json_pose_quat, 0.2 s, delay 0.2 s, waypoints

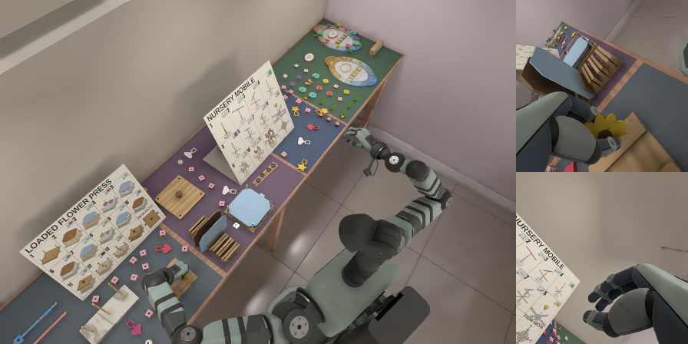R 421 -370 386, 71 0 -71, 71 0 71, 8, tips 12 29 104, 20 50 105, 5 49 105, -8 34 56. L 463 379 63, 0 0 -100, -26 97 0, 0, tips 13 -30 104, 20 -43 105, 5 -43 105, -8 -35 50. Base. Camera 29 432 1407, 40 -36 -84, -62 -78 4
{"right": {"position": [0.421, -0.370, 0.386], "rotation": [0.272, 0.654, 0.652, 0.271], "gripper": 0.008, "thumb": [0.012, 0.029, 0.104], "index": [0.020, 0.050, 0.105], "middle": [0.005, 0.049, 0.105], "ring": [-0.008, 0.034, 0.056]}, "left": {"position": [0.463, 0.379, 0.063], "rotation": [0.001, -0.132, 0.991, -0.001], "gripper": 0.000, "thumb": [0.013, -0.030, 0.104], "index": [0.020, -0.043, 0.105], "middle": [0.005, -0.043, 0.105], "ring": [-0.008, -0.035, 0.050]}, "base": [0.000, 0.000, 0.000]}

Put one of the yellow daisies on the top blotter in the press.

{"right": {"position": [0.420, -0.371, 0.387], "rotation": [0.270, 0.654, 0.651, 0.274], "gripper": 0.007, "thumb": [0.011, 0.029, 0.105], "index": [0.020, 0.049, 0.105]}, "left": {"position": [0.468, 0.337, 0.143], "rotation": [0.001, -0.171, 0.985, -0.001], "thumb": [0.013, -0.037, 0.102], "index": [0.019, -0.039, 0.104], "middle": [0.005, -0.039, 0.104]}}
